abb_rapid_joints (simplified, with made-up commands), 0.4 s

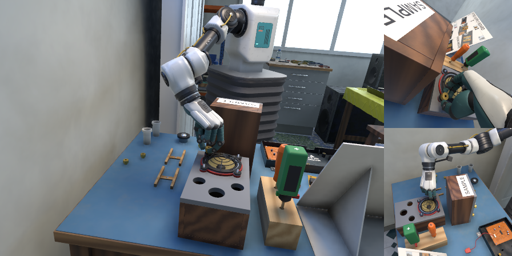R joints 31 46 71 68 -83 -49, 507 -495 139, -1 0 -100, 79 61 -1, 12, tips 16 35 123, 24 65 125, 6 60 124, -10 40 64, -21 39 58. Torso joints 391. Base. Camera 1092 -833 456, -84 41 -36, 41 91 7
MoveAbsJ [31.0,46.2,71.5,68.5,-82.7,-49.2], v10, fine, tool0;
g_MoveTo 12.3;
Set_thumb [15.6,35.1,122.9];
Set_index [23.6,64.7,125.3];
Set_middle [6.3,60.2,123.6];
Set_ring [-10.0,40.2,63.8];
Set_little [-21.3,39.4,57.7];
Set_torso [391.4];
Set_base [0.0,0.0,0.0];

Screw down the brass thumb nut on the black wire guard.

MoveAbsJ [43.6,42.0,55.1,66.5,-95.1,-73.0], v200, fine, tool0;
g_MoveTo 22.1;
Set_thumb [15.1,27.9,124.7];
Set_index [23.3,65.1,125.6];
Set_middle [6.3,66.7,126.0];
Set_ring [-10.0,40.2,66.2];
Set_little [-21.3,39.5,59.1];
Set_base [0.0,0.1,0.0];
